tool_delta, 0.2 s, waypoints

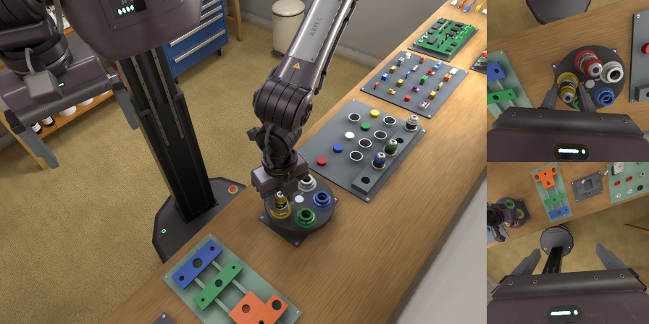R -250 324 336, 0 100 0, -83 0 -55, 110. L 19 644 425, 0 100 0, 89 0 46, 37. Base. Camera 1581, -8 76 64, 99 10 0

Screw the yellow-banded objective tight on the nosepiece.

R500500500500500500500 L500500500499500447500 B500500500
